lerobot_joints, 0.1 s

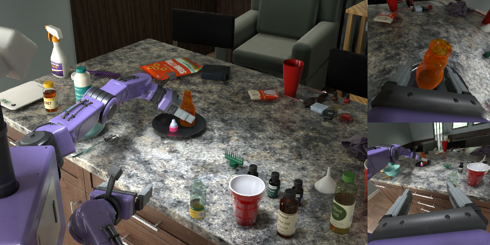R joints 80 24 98 142 9 61 47, 291 158 190, 33 90 -28, 94 -34 1, 88. L joints 102 63 -27 25 102 -81 104, 489 799 52, 85 -7 -53, -9 -100 0, 78. Torso joints 736. Camera 360 -845 918, 6 87 -48, 100 -7 -1
{"right_j1.pos": 79.7, "right_j2.pos": 24.4, "right_j3.pos": 97.5, "right_j4.pos": 141.6, "right_j5.pos": 8.9, "right_j6.pos": 61.2, "right_j7.pos": 47.3, "right_grip.pos": 94, "left_j1.pos": 102.0, "left_j2.pos": 62.6, "left_j3.pos": -27.1, "left_j4.pos": 24.8, "left_j5.pos": 102.4, "left_j6.pos": -80.8, "left_j7.pos": 104.2, "left_grip.pos": 83, "t1.pos": 736.0}

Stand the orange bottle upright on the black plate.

{"right_j1.pos": 79.7, "right_j2.pos": 24.4, "right_j3.pos": 97.5, "right_j4.pos": 141.6, "right_j5.pos": 8.9, "right_j6.pos": 61.2, "right_j7.pos": 47.3, "right_grip.pos": 94, "left_j1.pos": 103.4, "left_j2.pos": 62.5, "left_j3.pos": -27.9, "left_j4.pos": 25.7, "left_j5.pos": 102.1, "left_j6.pos": -80.8, "left_j7.pos": 103.7, "left_grip.pos": 83, "t1.pos": 736.0}
